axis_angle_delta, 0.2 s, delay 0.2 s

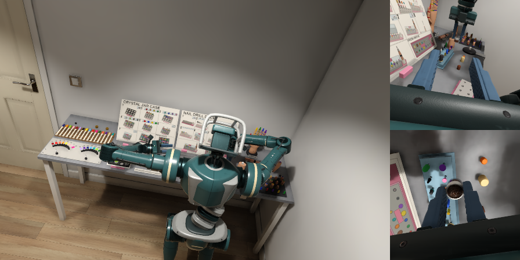R 399 -150 107, 1 -5 -100, -99 -15 0, 24. L 329 242 187, 26 -97 0, -97 -26 1, 44. Base. Camera -912 162 1369, 78 -3 -63, 9 -98 16

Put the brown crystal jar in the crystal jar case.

right position: 0.0 0.0 0.0; gripper: 0.0
left position: 0.0 0.0 0.0
base: -0.1 1.0 0.0
